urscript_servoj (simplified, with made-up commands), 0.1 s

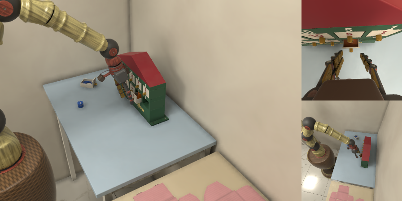R joints 16 7 20 103 -1 35 3, 593 -166 116, 25 -9 -96, -31 -95 0, 63. Torso joints 133. Base. Camera -149 -967 881, 61 54 -59, 67 -74 1
servoj([0.2832, 0.1184, 0.3489, 1.7948, -0.0199, 0.6072, 0.0488])
rq_move(134)
set_torso([0.133])
set_base([0.000, 0.000, 0.0000])

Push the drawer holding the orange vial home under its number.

servoj([0.3072, 0.1163, 0.3480, 1.7951, -0.0059, 0.6128, 0.0078])
